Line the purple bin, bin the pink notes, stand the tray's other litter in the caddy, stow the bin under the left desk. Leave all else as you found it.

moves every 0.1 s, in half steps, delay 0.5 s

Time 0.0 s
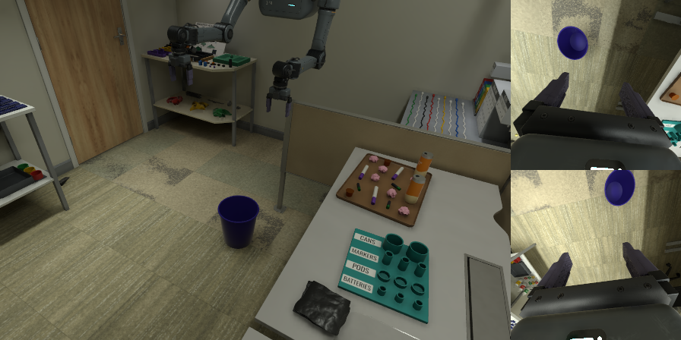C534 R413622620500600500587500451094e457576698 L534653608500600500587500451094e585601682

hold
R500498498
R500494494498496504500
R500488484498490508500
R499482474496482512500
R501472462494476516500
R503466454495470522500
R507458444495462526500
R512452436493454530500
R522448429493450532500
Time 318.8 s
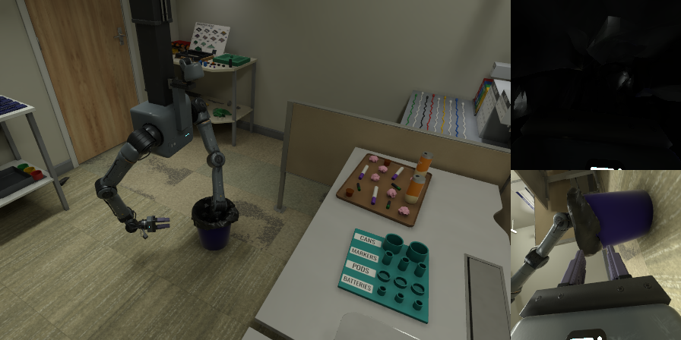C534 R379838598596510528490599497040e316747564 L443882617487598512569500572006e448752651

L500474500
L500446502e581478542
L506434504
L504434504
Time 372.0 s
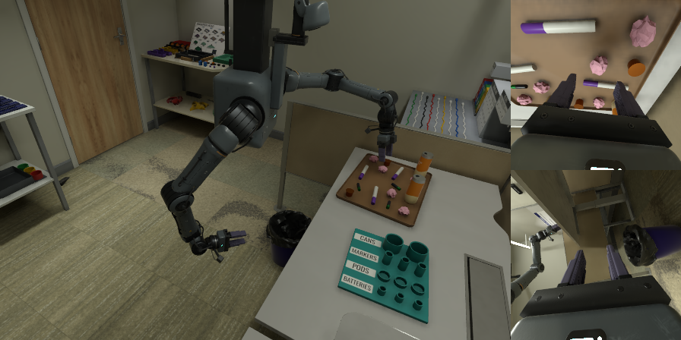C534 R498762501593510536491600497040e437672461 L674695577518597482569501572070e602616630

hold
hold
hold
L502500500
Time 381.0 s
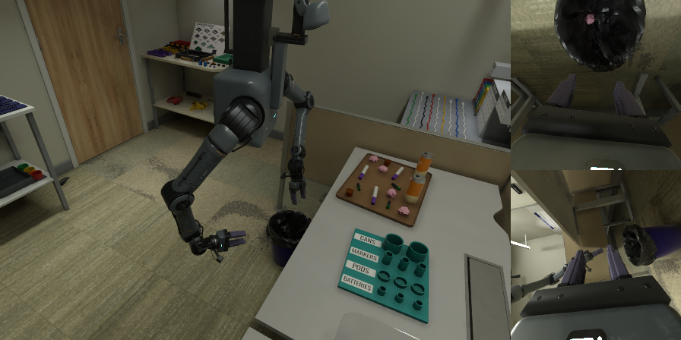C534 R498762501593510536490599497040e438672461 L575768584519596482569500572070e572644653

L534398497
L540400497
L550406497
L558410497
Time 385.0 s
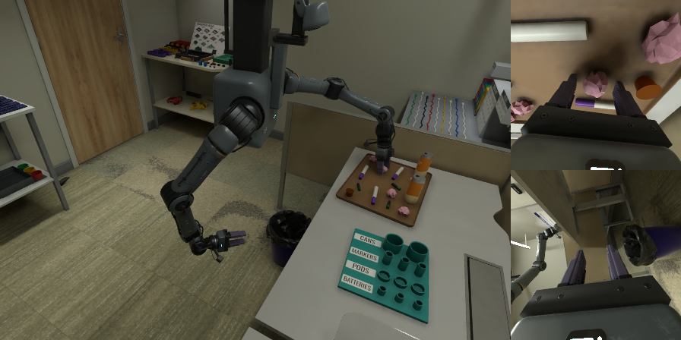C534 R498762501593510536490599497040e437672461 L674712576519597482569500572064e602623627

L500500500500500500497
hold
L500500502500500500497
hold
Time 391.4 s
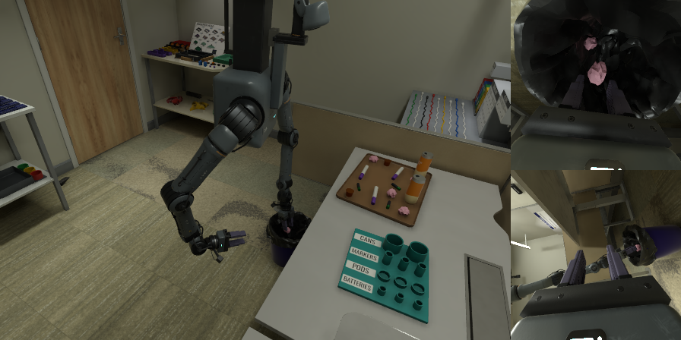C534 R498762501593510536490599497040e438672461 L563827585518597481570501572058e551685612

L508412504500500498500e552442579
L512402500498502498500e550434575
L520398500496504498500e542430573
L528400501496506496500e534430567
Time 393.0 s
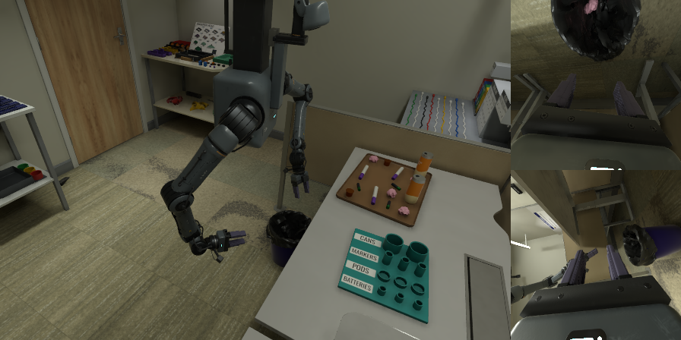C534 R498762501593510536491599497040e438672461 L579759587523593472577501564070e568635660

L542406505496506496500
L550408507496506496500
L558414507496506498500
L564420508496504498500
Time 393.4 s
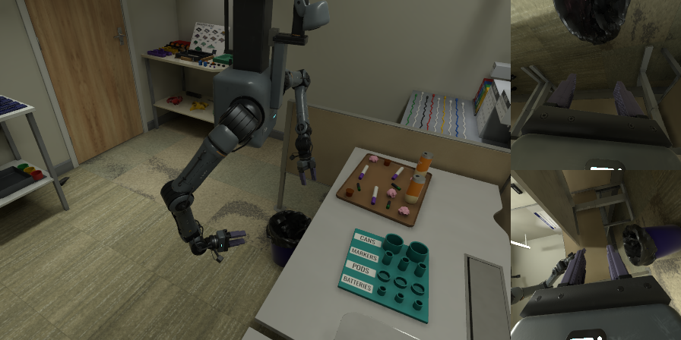C534 R498762501593510536491599497040e438672461 L585740588524592469579500561070e564624667

L574428510496504498500
L582436512496504498500
L590446514
L594458516498502498500
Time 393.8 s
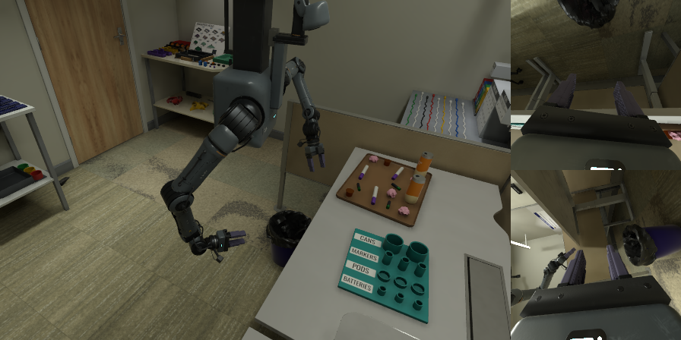C534 R498762501593510536491599497040e438672461 L595716589525590463582500557070e554609673

L598466516
L600472516500502498500
L602476516500502498500
L602480516e553514475
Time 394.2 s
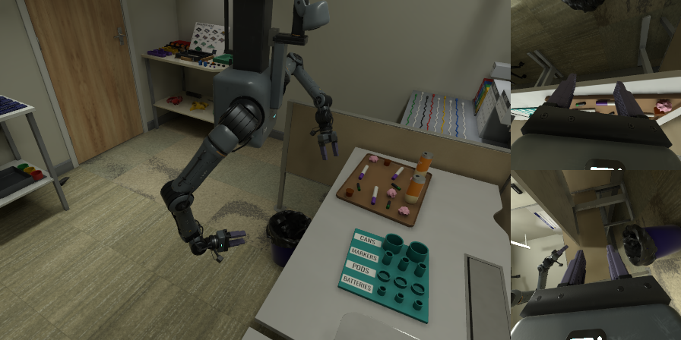C534 R498762501593510536490599497040e438672461 L612701591525588460584500555070e554607673

L602486516e557508469
L602488516500502498500
L600498518498502498500
L598508518
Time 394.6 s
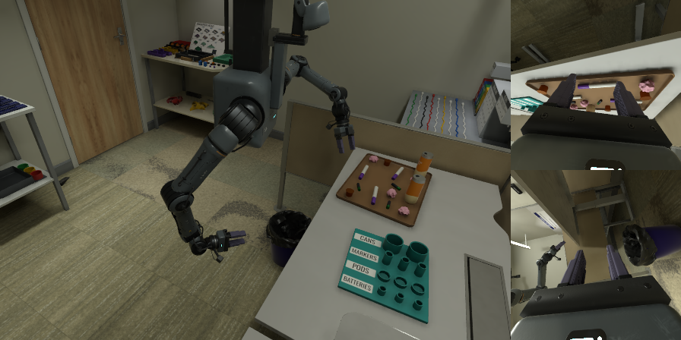C534 R498762501593510536490599497040e438672461 L634694595526588459585500553070e563610669

L574516512
L546522507
L518522506
L504516504
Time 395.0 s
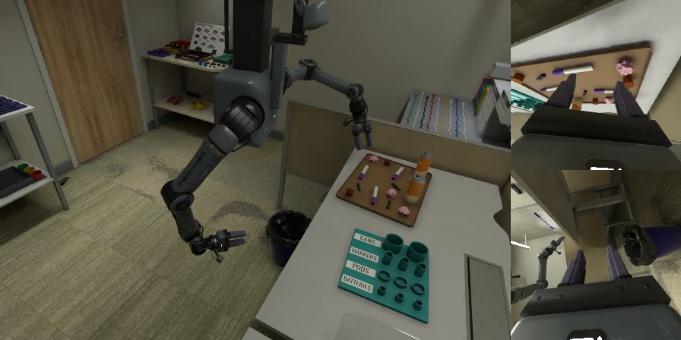C534 R498762501593510536490599497040e438672461 L656691598526587458585500552070e576613661

hold
hold
hold
L498534502
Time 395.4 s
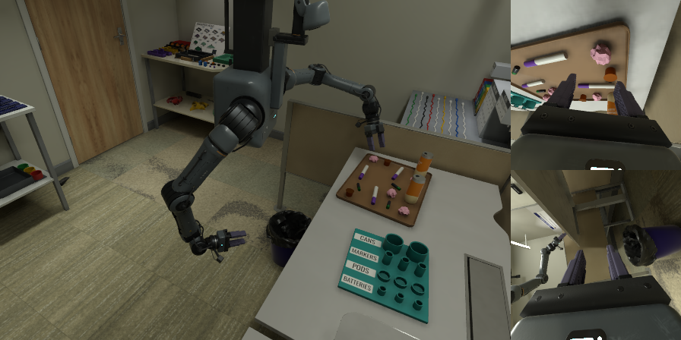C534 R498762501593510536491599497040e438672461 L670694600526587457585500552070e584616654

L496564506500502500500
L496568504
L500552502
L500534500
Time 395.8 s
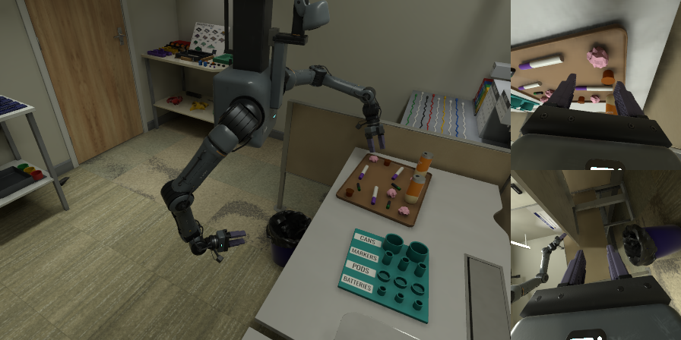C534 R498762501593510536490599497040e438672461 L671696601526587458585500552070e584616654

L500520500
hold
hold
L500498500500500498497
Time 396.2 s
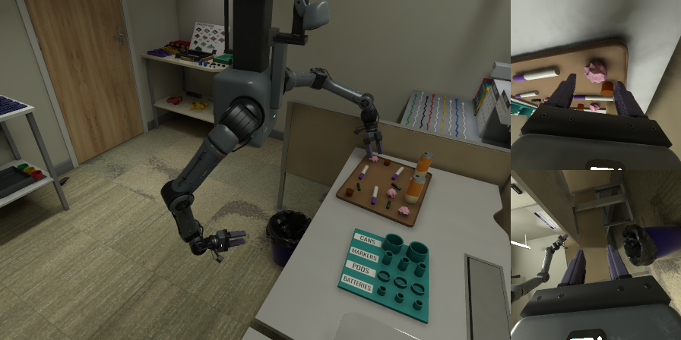C534 R498762501593510536490599497040e438672461 L670707602526587457586500551070e585621652

hold
hold
L500500500500500500497
hold
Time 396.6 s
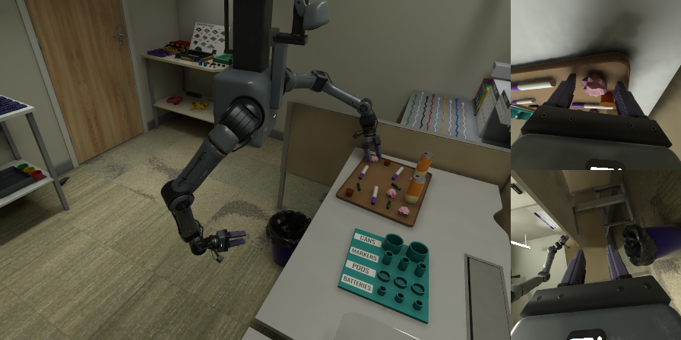C534 R498762501593510536490599497040e438672461 L670711601526587457586500551070e585622651

L500500500500500502497
hold
L500500500500500500497
hold
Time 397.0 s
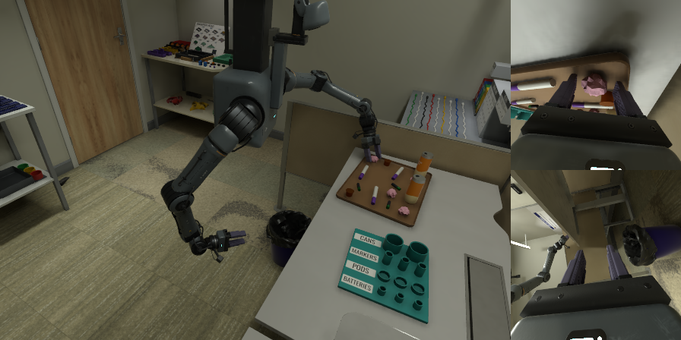C534 R498762501593510536490599497040e438672461 L670711602526586457586499551064e585622652

L500500500500500500497
hold
L500500500500500500497
hold
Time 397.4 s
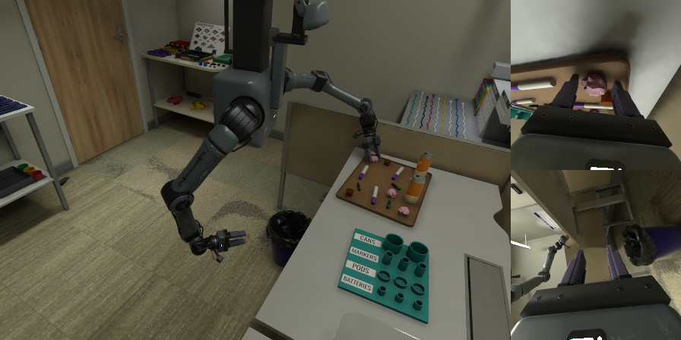C534 R498762501593510536490599497040e438672461 L670711601526587457586500551058e585622651

L500500500500500500497
hold
L500500500500500500497
hold
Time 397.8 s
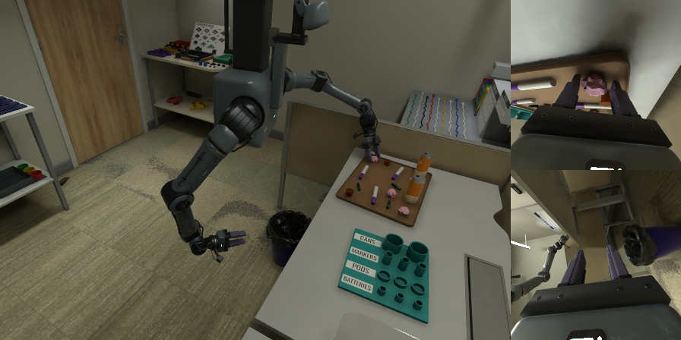C534 R498762501593510536490599497040e438672461 L670711601526587457586500551052e585622651

L500500500500500500497
hold
hold
L500500500500500500497
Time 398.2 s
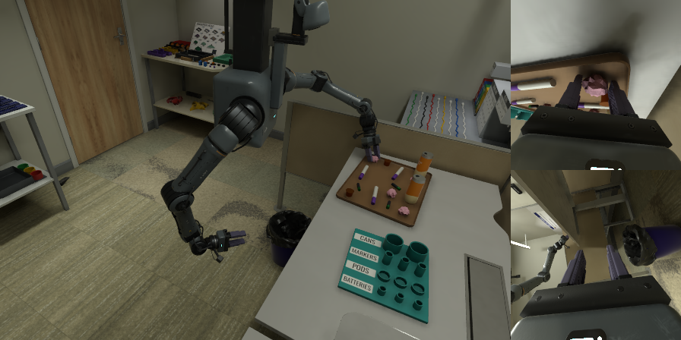C534 R498762501593510536490599497040e438672461 L670711602526587457586500551047e585622651

hold
hold
L500500500500500500497
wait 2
L482462496500500500497
L458426493
L432430492502500500497
L408454486
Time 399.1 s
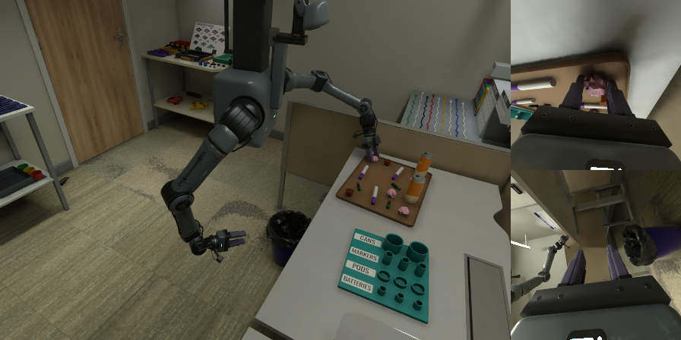C534 R498762501593510536490599497040e438672461 L670711602526587457586500551042e585622651

L396478481500500502500
L394496481500500502500
L392506481500500502497
L392512481
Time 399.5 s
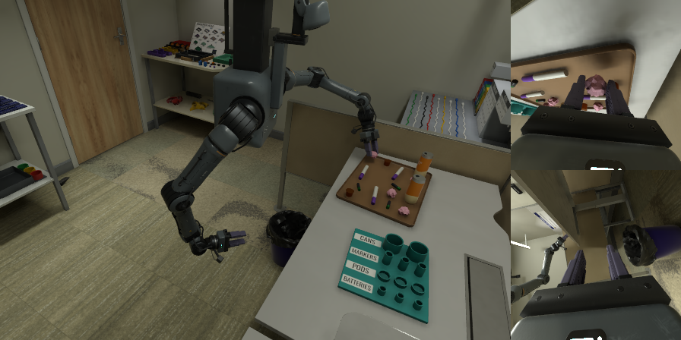C534 R498762501593510536491599497040e438672461 L662700600526587458586499552038e578617659

L394518481502500502500
L396522483
L400530482
L402542482502502502500
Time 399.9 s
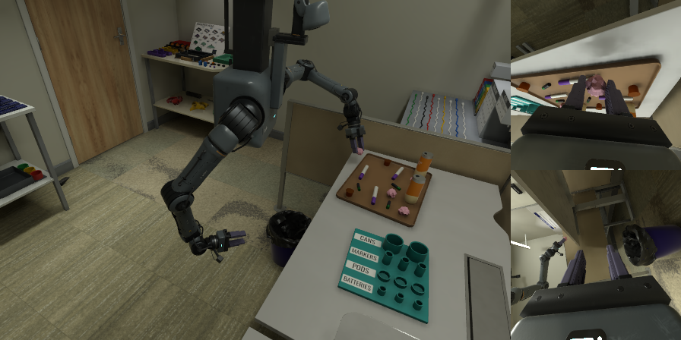C534 R498762501593510536491599497040e438672461 L638698596526587459585499552037e565612668

L408556484502502502497
L416566486502500502500
L424576488504500504500
L432584490506500504500
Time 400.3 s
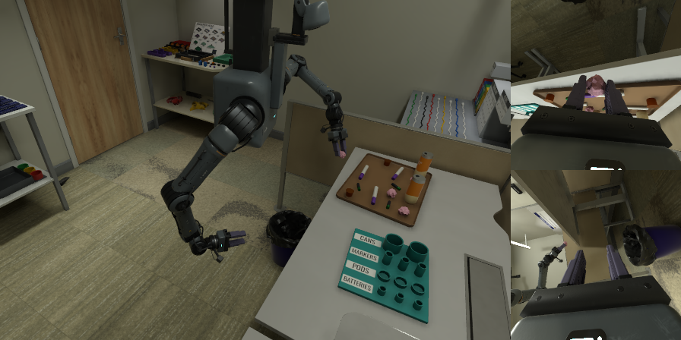C534 R498762501593510536491599497040e438672461 L615703592525588460585499552036e555607672

L442592491506500504500
L450598493506500504500e538554479
L458600493506500504500e543560471
L466600495506500502500
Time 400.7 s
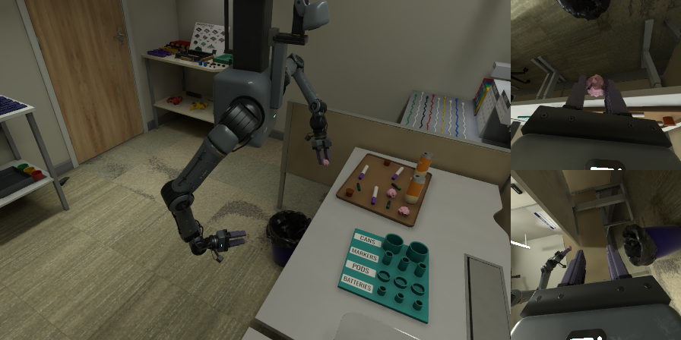C534 R498762501593510536490599497040e438672461 L596717589523590462586500552036e555610672

L464604497506500504500
L464604495504500504500
L464604495506500504500
L464602497506500504500
